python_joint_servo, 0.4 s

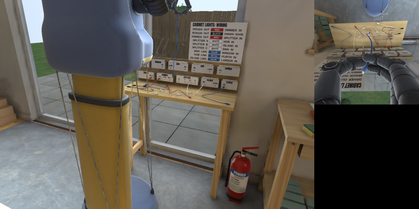R joints 145 43 -118 129 -74 30 90, 583 -215 1429, 13 -2 -99, 13 99 0, 0, tips 0 -11 159, 15 -1 157, -15 12 161. Torso joints 881. Camera -963 -661 1377, 86 34 -37, 38 -93 1
arm.servo_j([2.533, 0.743, -2.065, 2.258, -1.299, 0.516, 1.562])
arm.gripper.move(0.000)
arm.move_thumb(0.000, -0.011, 0.159)
arm.move_index(0.015, -0.001, 0.157)
arm.move_middle(-0.015, 0.012, 0.161)
torso.move(0.881)

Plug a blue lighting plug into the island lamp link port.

arm.move_thumb(0.000, 0.002, 0.149)
arm.move_index(0.015, -0.008, 0.153)
arm.move_middle(-0.015, -0.003, 0.152)
